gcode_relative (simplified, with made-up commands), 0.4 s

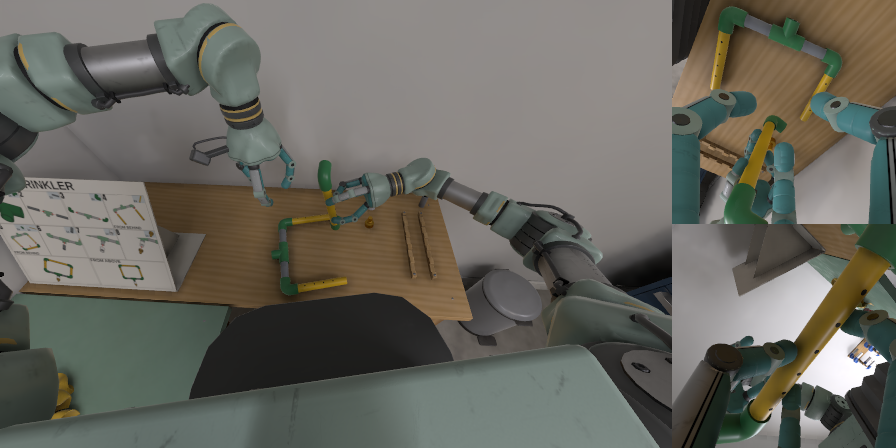R 494 -45 179, -7 98 -17, -99 -9 -11, 56, tips 0 3 140, 42 31 147, -41 33 146. L 462 88 268, -2 -3 -100, 57 82 -3, 48, tips 0 32 147, 28 -16 147, -28 -16 147. Base. Head -7 53. Camera 100 -9 603, 60 -7 -80, -12 -99 0

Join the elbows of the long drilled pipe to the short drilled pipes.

T1 G91 G1 X-3.5 Y-7.0 Z-16.6 A-12.2 B-10.1 C4.7 S40.9
T2 G91 G1 X-3.0 Y11.5 Z-86.8 A-1.0 B0.2 C-9.9 S48.9
